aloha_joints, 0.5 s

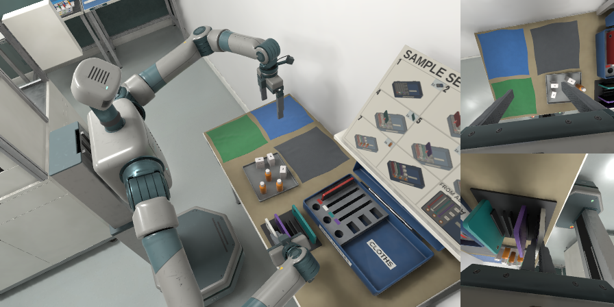R joints -15 67 9 112 -72 80 -77, 393 -396 60, 0 68 -73, -100 0 0, 8. L joints 99 17 -87 87 98 -96 70, 630 29 269, 0 0 -100, 0 -100 0, 128. Torso joints 706. Base. Camera 239 -775 1078, 13 63 -77, 90 -40 -18
[1.731, 0.300, -1.520, 1.517, 1.718, -1.676, 1.229, 1.00, -0.270, 1.168, 0.161, 1.946, -1.250, 1.396, -1.346, 0.07, 0.706, 0.000, 0.000, 0.000]

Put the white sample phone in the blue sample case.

[1.731, 0.301, -1.520, 1.518, 1.718, -1.676, 1.230, 1.00, -0.280, 1.181, 0.187, 1.961, -1.233, 1.403, -1.330, 0.00, 0.706, 0.000, 0.000, 0.000]
